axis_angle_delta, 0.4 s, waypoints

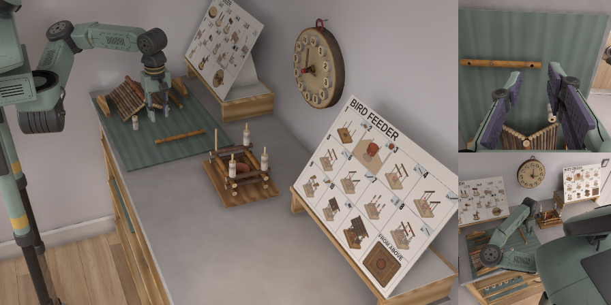R 578 55 139, 0 0 -100, -100 -7 0, 35. Base. Camera 233 -1358 982, 32 76 -57, 92 -38 1

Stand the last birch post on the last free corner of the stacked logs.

position: -5.2 13.8 -5.4; rotation: 0.07 0.09 -0.99 3.9
